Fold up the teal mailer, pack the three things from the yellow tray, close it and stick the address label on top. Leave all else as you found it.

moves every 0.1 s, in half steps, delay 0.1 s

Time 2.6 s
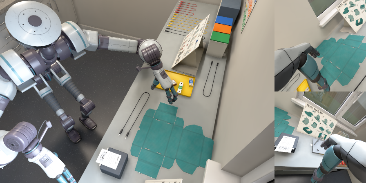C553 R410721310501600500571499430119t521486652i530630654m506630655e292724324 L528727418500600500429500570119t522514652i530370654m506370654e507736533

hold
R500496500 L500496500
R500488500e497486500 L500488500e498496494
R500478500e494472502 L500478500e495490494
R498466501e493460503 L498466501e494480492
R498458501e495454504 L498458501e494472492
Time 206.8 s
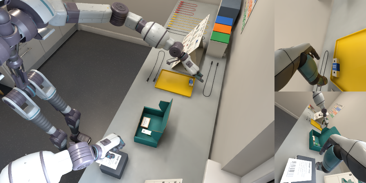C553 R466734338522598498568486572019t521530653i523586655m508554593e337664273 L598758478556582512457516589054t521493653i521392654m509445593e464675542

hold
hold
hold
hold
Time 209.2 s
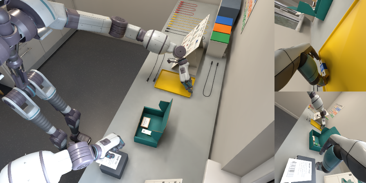C553 R466734338522597498568486572019t521530653i523586655m508554593e337664273 L587769467556582488518502598054t522493653i520392654m509445593e462691531

Li502500501
hold
Lt500499500i503500501
L498510501498502501500
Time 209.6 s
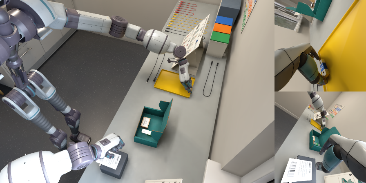C553 R465734338522598498568486572019t521530653i523586655m508554593e337664273 L586769467556582488519501598054t522492654i520391655m509445593e463690531

L498504504488504504500i504501500
L496502508488508504500
L494502512497518502500t499500499
L493506511504518499500t500498500i500503501
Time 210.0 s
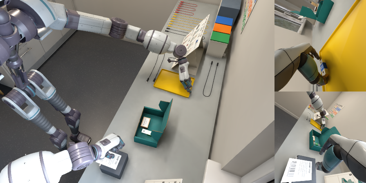C553 R465734338522598498568486572019t521530653i523586655m508554593e337664273 L586769467554582480522509597054t522492654i522391654m509445593e463692529

L497508505509512498500t500495500i500507501m500501497
L498510501512504498500t500501500i500501500m500501500
L501510502513500497500
L501512504512500498500t500503500
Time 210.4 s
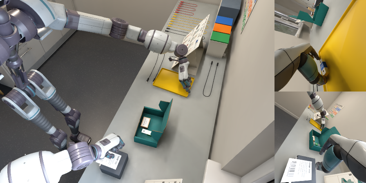C553 R465734337522597498568486572019t521530653i523586655m508554593e337664273 L585769468553582480529504595051t522491653i520391654m509446592e464691527

L500512503
L500514503506500501500t500496500i502505501
Lt500492500i502509501
Lt500490500i502512501
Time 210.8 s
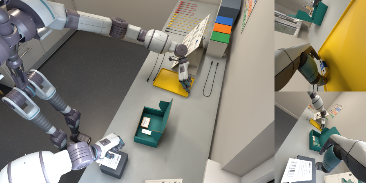C553 R465734338522597498568486572019t521530653i523586655m508554593e337664273 L585769468554582482529502596051t522490653i520391654m509446593e464690528

Lt500501500i502512500
Li502512500
Lt500501500i502501500
L502514509t500492500i502505501m500500499
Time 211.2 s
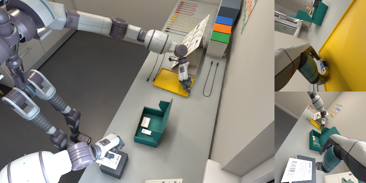C553 R465734337522597498568486572019t521530653i523586655m508554593e337664273 L585769467554582481529503596048t522489653i520395654m509446593e464691528

Lt500484499i502514500m500500497
Lt501477497i504524499m500501496
Lt501480497i504526498m500500496
Lt501480496i504528497m500500496
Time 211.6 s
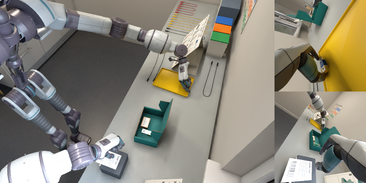C553 R465734338522597498568486572019t521530653i523586655m508554593e337664273 L585769467554582481529503596036t522477653i520395654m509447589e464691528

Lm500500496
L499502508m500500496
L495480509m500500496
L487454506t501480496i504526496m500500496e493468552
